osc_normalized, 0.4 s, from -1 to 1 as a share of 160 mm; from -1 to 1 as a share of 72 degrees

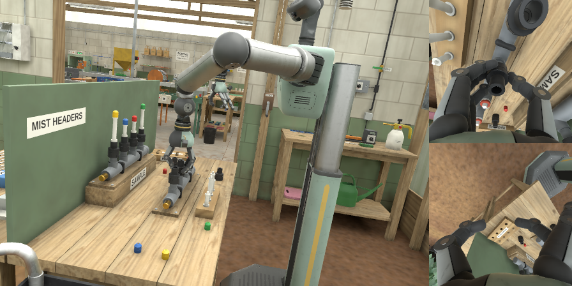R 436 -401 283, 0 0 -100, -78 62 0, 47, tips 0 -33 129, 23 103 129, 0 31 130, -23 103 129. L 475 283 114, -1 0 -100, 96 28 -1, 31, tips 0 20 143, 23 -14 144, 0 -29 147, -23 -10 143. Base. Camera 238 1387 483, 10 -97 -22, -98 -13 12

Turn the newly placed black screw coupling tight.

[0.001, -0.002, -0.001, 0.000, 0.000, 0.000, 0.26, 0.000, 0.000, 0.000, 0.000, 0.000, 0.000, 0.000, 0.000, 0.000, 0.000, 0.000, 0.000, -0.006, -0.027, -0.001, -0.007, 0.003, -0.622, 0.74, 0.000, 0.001, 0.006, 0.000, 0.000, 0.000, 0.000, 0.000, 0.000, 0.000, -0.007, 0.003, 0.000, 0.000, 0.000]
